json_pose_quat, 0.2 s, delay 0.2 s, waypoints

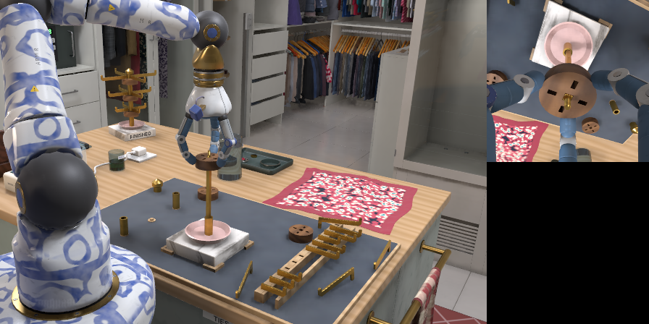R 426 0 225, 1 0 -100, 14 99 0, 51, tips 0 -33 146, 29 17 146, -29 17 146. Base. Camera -376 -604 572, 79 51 -34, 55 -83 3
{"arm": {"position": [0.426, 0.000, 0.225], "rotation": [0.007, 0.068, 0.998, 0.000], "gripper": 0.051, "thumb": [0.000, -0.033, 0.146], "index": [0.029, 0.017, 0.146], "middle": [-0.029, 0.017, 0.146]}, "base": [0.000, 0.000, 0.000]}

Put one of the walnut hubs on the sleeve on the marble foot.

{"arm": {"position": [0.426, 0.000, 0.218], "rotation": [0.001, 0.068, 0.998, -0.001], "gripper": 0.036, "thumb": [0.000, -0.026, 0.144], "index": [0.019, 0.011, 0.143], "middle": [-0.018, 0.011, 0.143]}}
